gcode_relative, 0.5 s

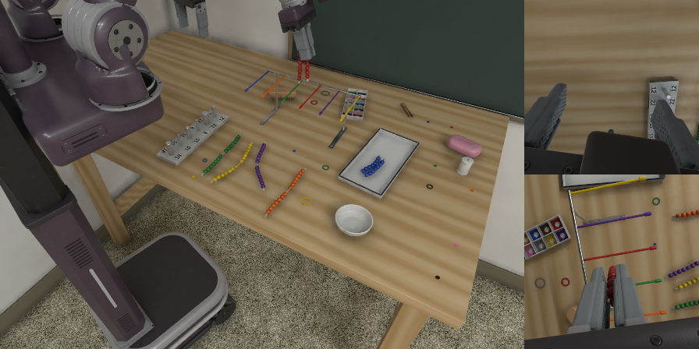R 537 -210 1044, 8 -32 -94, -96 -27 1, 12. L 443 168 1032, 0 0 -100, 0 -100 0, 94. Base. Camera -143 -786 1478, 47 53 -70, 73 -68 -3

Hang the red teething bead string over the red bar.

T1 G91 G1 X10.4 Y-25.6 Z-0.7 A-4.9 B-1.4 C0.3 S0.0
